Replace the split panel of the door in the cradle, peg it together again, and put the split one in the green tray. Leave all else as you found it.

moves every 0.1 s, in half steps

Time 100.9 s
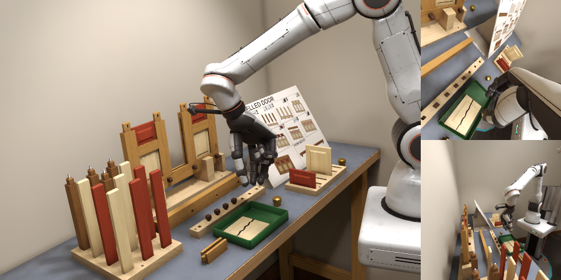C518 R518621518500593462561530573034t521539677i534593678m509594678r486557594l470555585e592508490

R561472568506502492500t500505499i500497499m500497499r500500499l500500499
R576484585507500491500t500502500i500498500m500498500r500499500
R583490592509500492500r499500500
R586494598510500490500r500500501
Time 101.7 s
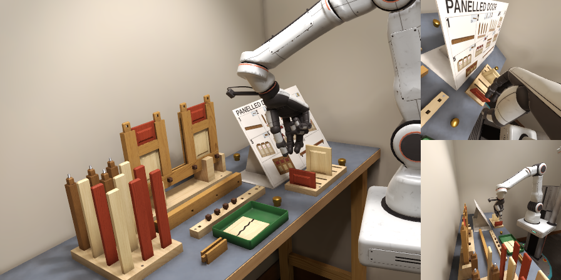C518 R553617557510596473564514575028t521542677i534591678m509592678r486557594l470555584e605505492

R586494595511500489500
R586494595511500489500
R585496596513500490500
R574500581512500491500
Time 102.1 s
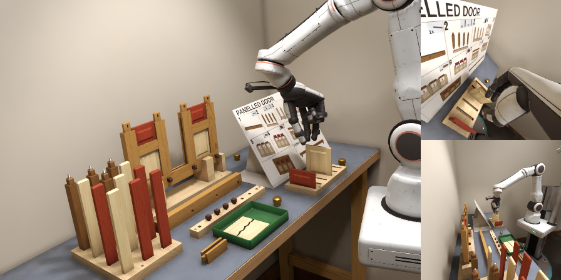C518 R571616578516597479565505576028t522542677i534591678m509592678r486557594l470555584e607505494

R562508566510500490500
R536520538
R513526515
R503518502
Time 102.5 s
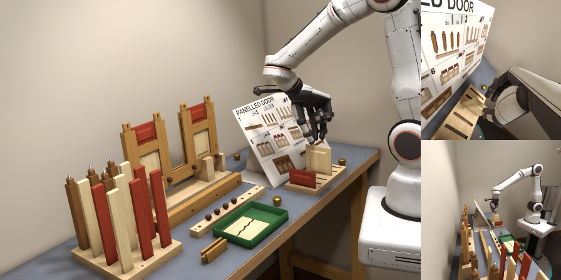C518 R578620585519596482565501576028t522542677i534591678m509592678r486557594l470555584e606506498

hold
hold
hold
R500516500
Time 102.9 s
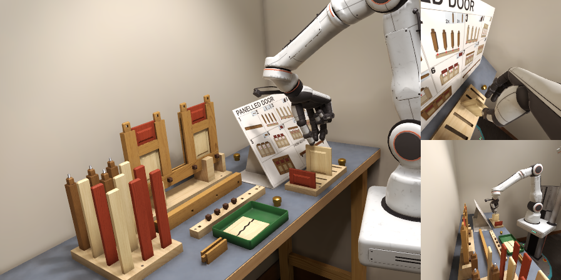C518 R578620585520597483565500576028t522542677i534591678m509592678r486557594l470555584e605506498

R498532499
R500534497
R501522498502502501500t500504500i500497500m500497500
R503512500t500506500i500495500m500495500
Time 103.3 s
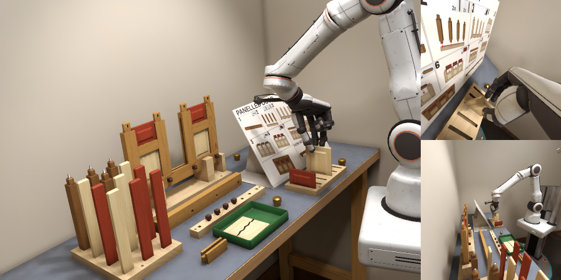C518 R578627585519597483565500576025t522544677i534589678m509590678r486557594l470555584e603507501

Rt500506500i500494500m500495500
Rt500506500i500494500m500495500
Rt500505500i500494500m500495500
Rt500505500i500494500m500495500
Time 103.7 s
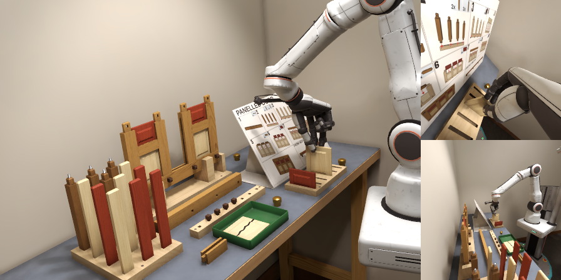C518 R578627585519597483565500576010t522551677i534582678m509583678r486557594l470555584e603507501

Rt500505500i500494500m500494500
Rt500505500i500494500m500494500
Rt500501499i500499499m500494499
Rt500506498i499496499m500498499r500500499
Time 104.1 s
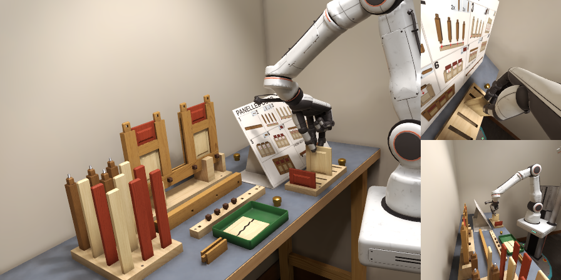C518 R578627585519597483566500576005t522552678i534578679m509578679r486557594l470555584e603507501

Rt501514495i498494497m500496497r500501496l500501498
Rt501521493i498490497m499494496r500500496l501500496
Rt502521493i498490496m499492496r500500496l501501496
R500490500r500500496l501501496
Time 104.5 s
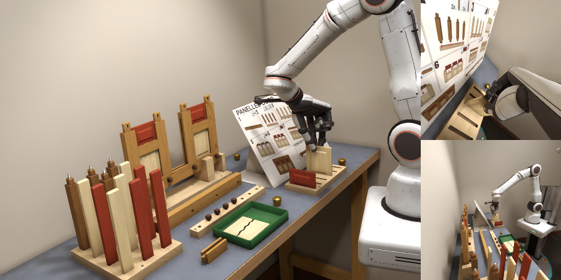C518 R578627585519597483566500576003t522554677i534578678m509578678r486557590l470556581e603507501

R498478499r500500496l501501496
R497458498500498500500r500501496l500501497
R491442495500494500500r500501496l500501497
R468432493500486500500r499501496l500501497
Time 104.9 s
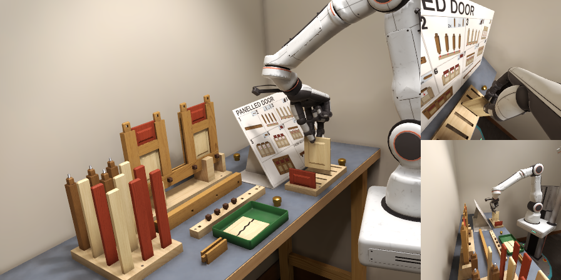C518 R576617585519597484563500578003t521554677i534577678m509579678r486558584l470558576e606506497

R441428487498476499500
R417422483498466499500r499501497l500501497
R402422479500460500500
R399422477499458502500
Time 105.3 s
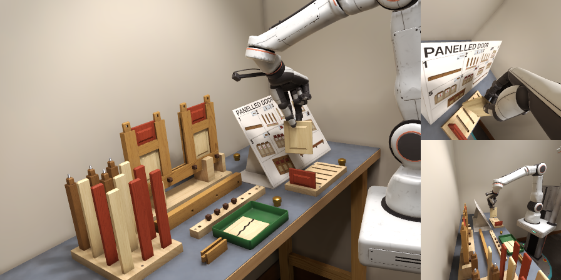C518 R557600581524597490541499591003t521554677i534577678m509579678r486558581l469559573e608505492

R399424477499458502500r500502498
R398422479499458502500
R396422480499458502500
R398422479498458503500
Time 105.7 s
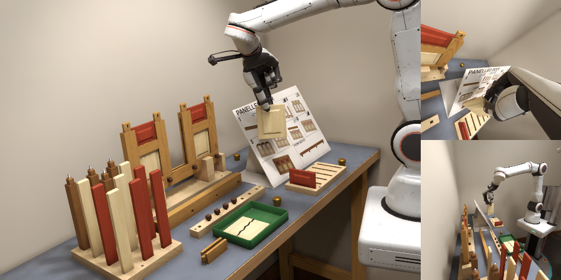C518 R535583577527596498510500599003t521554677i534577678m509579678r486560580l469559572e607505490

R398422479499458504500
R398420479500456503500
R400422478499458502500
R399422480499458504500
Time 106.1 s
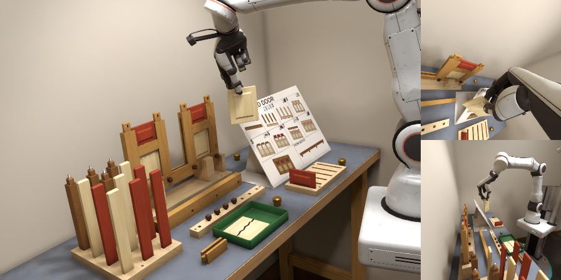C518 R512566573526596506478500598003t521554677i534577678m509579678r486560580l469559572e601506491

R398422481499456504500
R398424481500458503500
R400430483500460503500
R402442489499462504500
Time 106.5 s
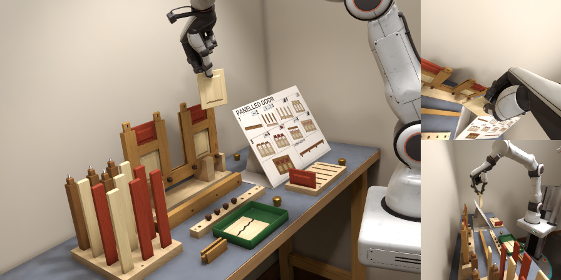C518 R492552570524596513453500588003t521554677i534577678m509579678r486560580l469559572e591509495

R407456499499466504500
R409472506499470504500
R409484510500472503500
R411496517500474503500
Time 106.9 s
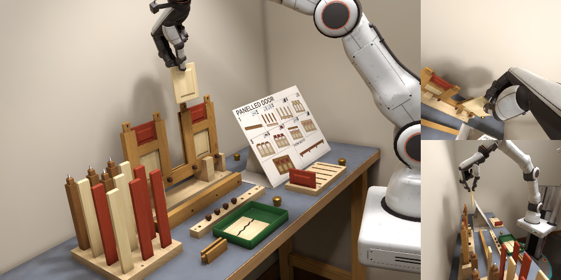C518 R469545571520596518432501573003t521554677i534577678m509579678r486560580l469559572e575517501

R420502519499478504500
R439510516499484504500
R459514511500490503500
R481514508500494503500
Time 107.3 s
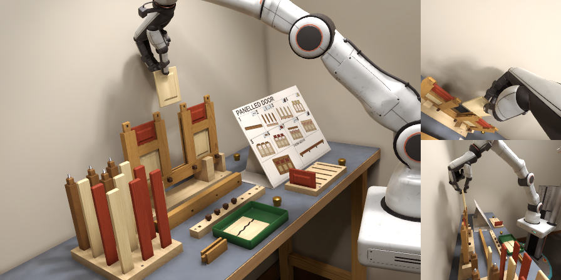C518 R457548573517597519424501565003t521554677i534577678m509579678r486560580l469559572e562528507

R495512504
hold
hold
hold
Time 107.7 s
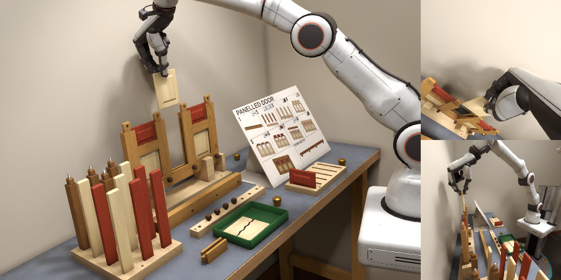C518 R457549573516597519424500565003t521554677i534577678m509579678r486560580l469559572e563527507

R503500502502502501500
R504500501503502502500
R504502501503504502500
R506504499503504502500
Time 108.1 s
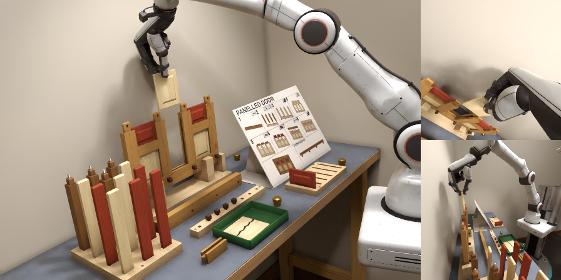C518 R457550574516597521425498566003t521554677i534577678m509579678r486560580l469559572e564525506

R504508501503504502500
R503508500
R503510500
R503510500
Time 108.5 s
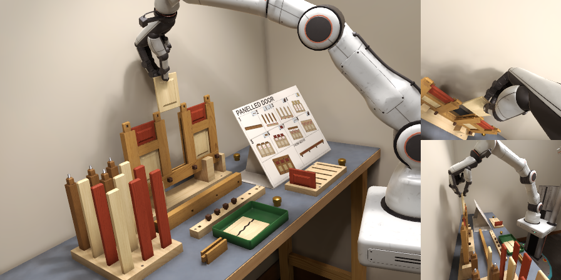C518 R457552574515596522426496567003t521554677i534577678m509579678r486560580l469559572e566523504

R503508500
R503508500
R503510500
R503510500
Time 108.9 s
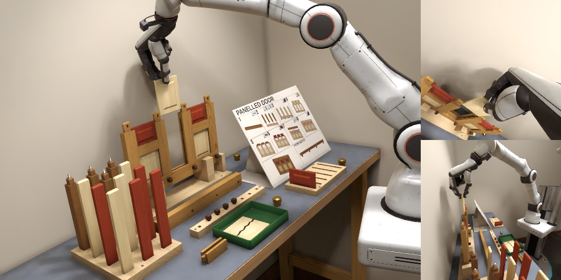C518 R457555574515596522426496567003t521554677i534577678m509579678r486560580l469559572e568522504

R503510500
R503510500
R503510500
R503508500
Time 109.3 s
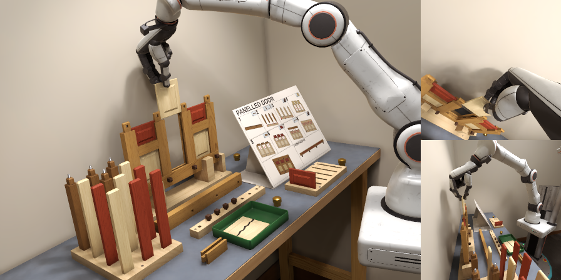C518 R457557574515596522426497567003t521554677i534577678m509579678r486560580l469559572e569522504

R503508500
R503504500
R503502500
hold
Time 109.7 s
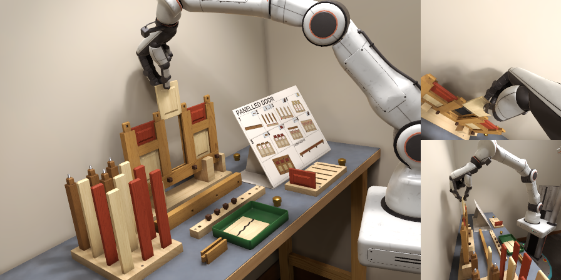C518 R457559574515597522426496567003t521554677i534577678m509579678r486560580l469559572e569521503

R503500500
hold
hold
R503506500
R503520500
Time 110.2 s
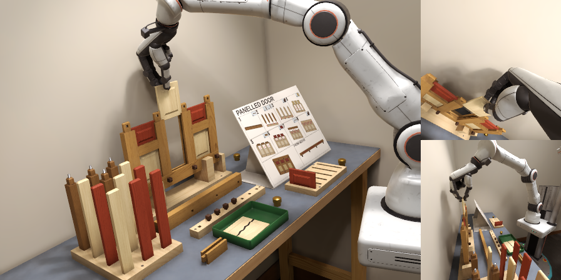C518 R457559574515597522426496567003t521554677i534577678m509579678r486560580l469559572e569521503

R503540500
R503558500
R504568498
R506568499
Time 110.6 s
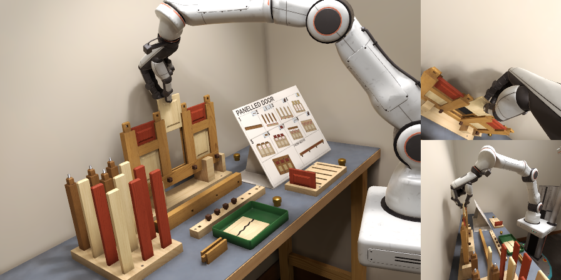C518 R457571574515596521426497567003t521554677i534577678m509579678r486560580l469559572e571519502

R504570498
R503572500
R503570500
R504570501
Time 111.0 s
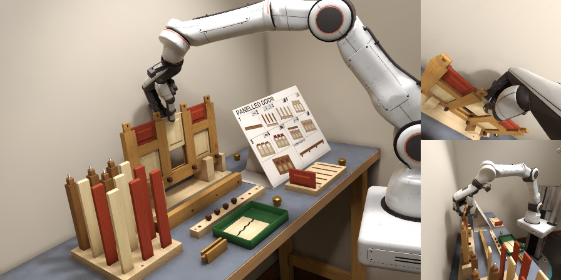C518 R458587574515596521426497567003t521554677i534577678m509579678r486560580l469559572e572519502

R504568498
R504564498
R503550500
R503538500t504519493i497489496r500501499
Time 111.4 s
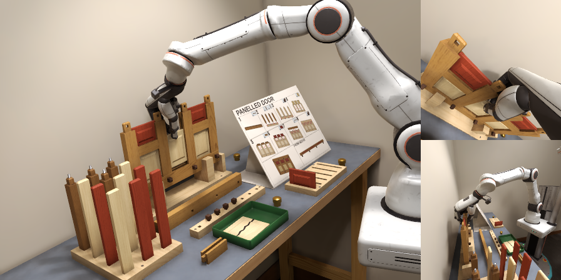C518 R458601573515597521426497567003t521554677i534577678m509579678r486560580l469559572e571520502

R503520500
R503510500
R503502500
hold
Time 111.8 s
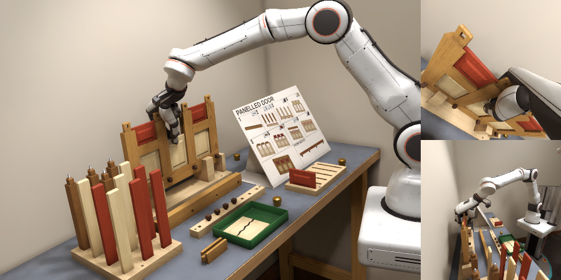C518 R458605573515596522426496567003t522554676i534578678m509579678r486561579l469559572e571520503

hold
R502498501
Rt502514496i498492497m500493497
Rt501505499i499497499m500498499
R503496500t500499500i500501500m500501500
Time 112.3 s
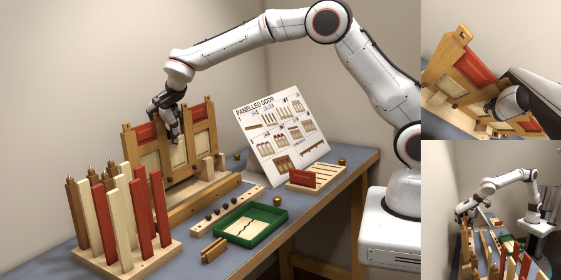C518 R458605573515596522426496567004t522553677i534578678m509579678r486561579l469559572e570520503

R503492500i500502500m500502500
R503486500t500499500i500502500m500502500
R503466500t500498500i500502500m500502500
R503448500t500494500i500506500m500505500r500499502l500499502
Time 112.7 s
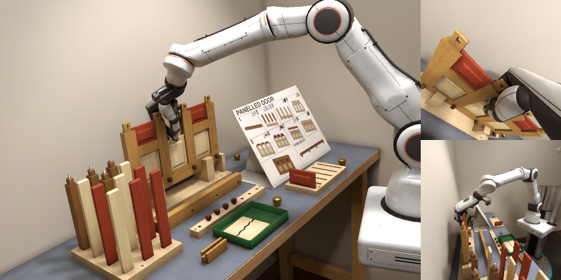C518 R458600573515597522426496567009t521551677i534581678m509582678r486561579l469559572e571520502

R506436495t500492500i500509500m500508500r500496504l501496504
R514436488t500499500i500502500m500501500r500497509l501497507
R534444473t500497500i500504500m500503500r500499506l501499505
R554454456499500502500t500492500i500507500m500507500r500500504l501500503
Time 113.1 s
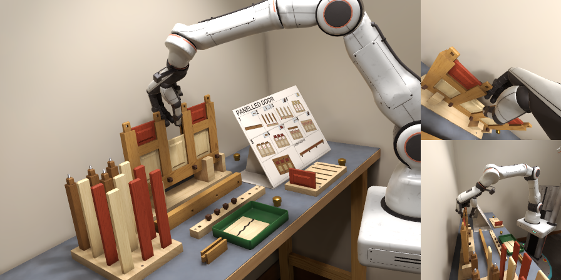C518 R461588570515597522426496567018t521547677i534586678m509586678r486557587l469556579e576516500

R573470435t500489500i500511500m500511500r500500503l500500502
R580484420497500500500l500500502
R566508409r500500503l500500502
R548530403497500498500r500500503l501500502
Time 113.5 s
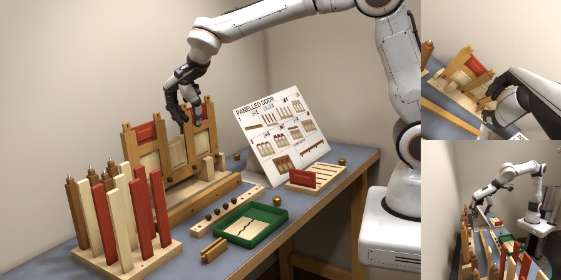C518 R477586551512597521426495567040t521536677i534597679m509597678r486557591l469556581e594508491

R530550397495500496500r500500503l501500503
R519562391494500498500r500500503
R512568390494498498500l500500502
R511568392496498499500
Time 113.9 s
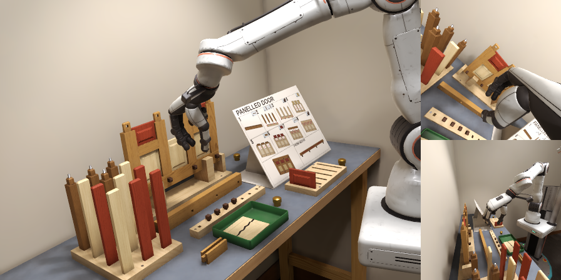C518 R481599528512597519425497566040t521536677i534597679m509597678r486557594l470555584e599506486

R512568393494500501500
R512566393494500501500
R512566393494498501500
R512568390
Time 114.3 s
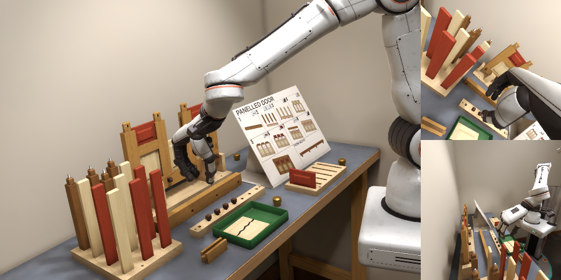C518 R483614504511598517425497566040t521536677i534597679m509597678r486557594l470555585e598506482

R512568393494498501500
R513566396
R513566406493500499500
R507564422
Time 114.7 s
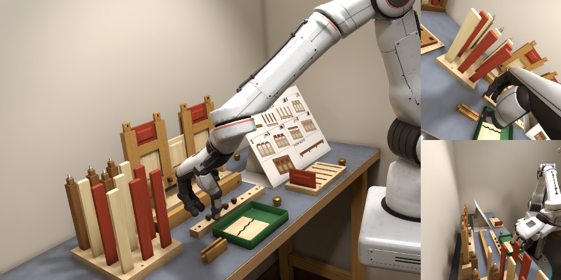C518 R485629482511598514425499566040t521536677i534597679m509597678r486557594l470555585e592508477

R506562454
R503556480497498500500
R502542497
R502524501
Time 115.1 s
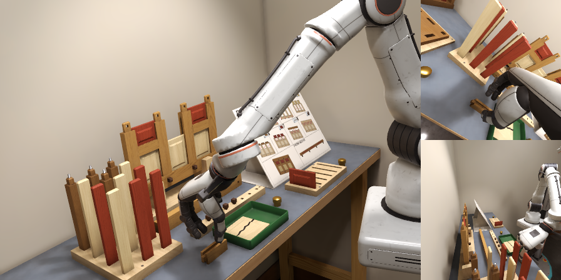C518 R485640477511598514424499565040t521536677i534597679m509597678r486557594l470555585e585511474

R502510501
hold
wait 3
R500498503
hold
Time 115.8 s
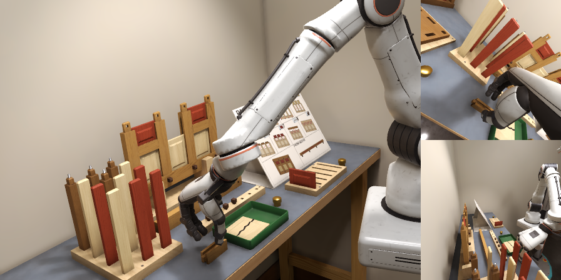C518 R485641477511599513424500565040t521536677i534597679m509597678r486557594l470555585e584511473

hold
hold
R503508502
R503520502
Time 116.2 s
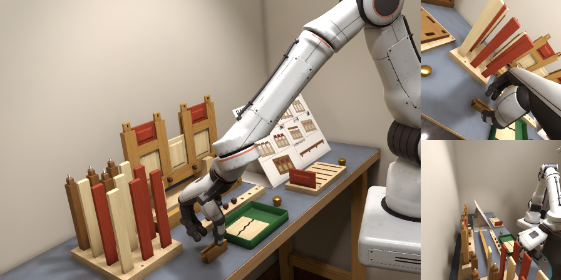C518 R485642477511599513424500565040t521536677i534597679m509597678r486557594l470555585e584511473

R503534502
R503538502500498500500
R503532502
R503522502t500504500i500495500m500496500
